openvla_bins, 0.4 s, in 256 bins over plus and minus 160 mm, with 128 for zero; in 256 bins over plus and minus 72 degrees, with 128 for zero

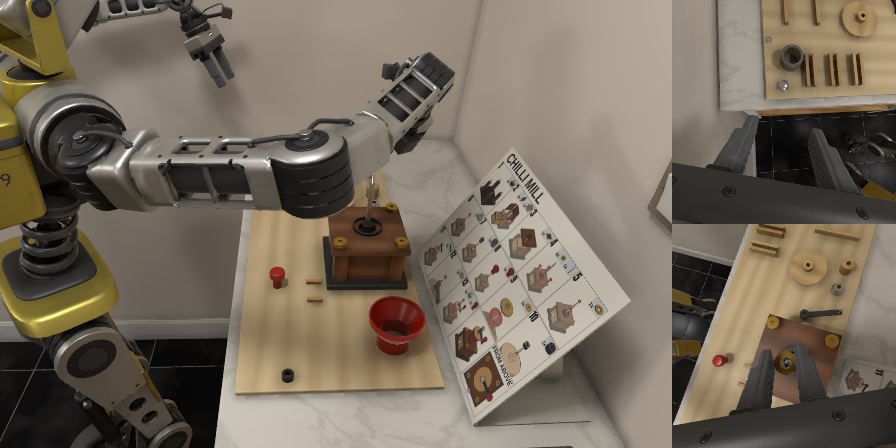R 69 -120 937, -33 45 83, 83 -29 48, 22. L -282 -370 1309, 41 79 46, -19 57 -80, 52. Camera 706, 6 -81 -58

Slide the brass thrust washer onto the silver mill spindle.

128 134 131 128 128 128 36 128 128 128 128 128 128 121
